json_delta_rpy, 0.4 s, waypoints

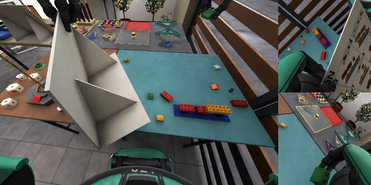R 545 -200 1131, 0 0 -100, 94 34 0, 26, tips 16 25 124, 23 66 126, 5 66 125, -10 43 56, -22 42 51. L 396 178 1150, 3 17 -99, 17 97 17, 0, tips 25 -41 124, 23 -54 127, 5 -43 120, -10 -43 56, -22 -42 51. Base. Head 3 44. Camera 163 5 1225, 57 4 -82, 5 -100 -1

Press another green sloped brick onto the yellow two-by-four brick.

{"right": {"position": {"x": -0.7, "y": -0.9, "z": 0.4}, "rotation": {"roll": 0.0, "pitch": -0.1, "yaw": 0.0}, "grip": 0.11, "thumb": {"thumb_x": 2.9, "thumb_y": 28.0, "thumb_z": -10.0}, "index": {"index_x": -1.8, "index_y": -15.1, "index_z": -4.3}, "middle": {"middle_x": -0.1, "middle_y": -13.6, "middle_z": -5.8}, "ring": {"ring_x": -0.1, "ring_y": 0.3, "ring_z": -0.1}, "little": {"little_x": 0.8, "little_y": -0.8, "little_z": 0.7}}, "left": {"position": {"x": -4.3, "y": 8.5, "z": 0.8}, "rotation": {"roll": 0.1, "pitch": -0.1, "yaw": 1.8}, "thumb": {"thumb_x": -16.9, "thumb_y": -26.2, "thumb_z": -13.4}, "index": {"index_x": -2.7, "index_y": 13.4, "index_z": -5.1}, "middle": {"middle_x": -1.3, "middle_y": 8.9, "middle_z": -6.8}, "ring": {"ring_x": 0.2, "ring_y": 0.5, "ring_z": 0.1}, "little": {"little_x": 0.8, "little_y": 0.9, "little_z": 0.8}}, "base": {"forward": -0.3, "left": -0.5, "turn_left": -1.1}}
